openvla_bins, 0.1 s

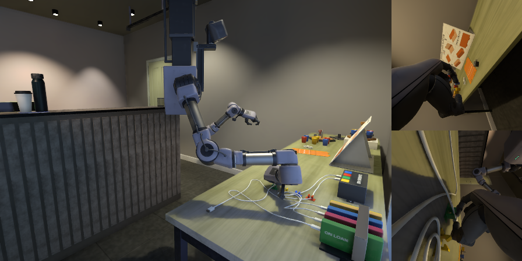R 390 250 950, 56 49 67, -64 -26 72, 4, tips 15 33 109, 22 59 110, 5 45 62, -12 43 55, -28 40 50. L 453 -45 1537, 49 64 60, -81 9 57, 15, tips 15 -26 108, 23 -67 109, 5 -44 74, -11 -40 66, -27 -38 60. Base. Camera 1239, 0 -99 -16

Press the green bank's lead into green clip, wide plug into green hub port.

128 129 129 127 128 128 0 128 128 128 128 128 128 128 128 128 128 128 128 128 128 128 128 128 128 128 128 128 39 128 128 128 128 128 128 128 128 128 128 128 128 128 128 128 128 128 128
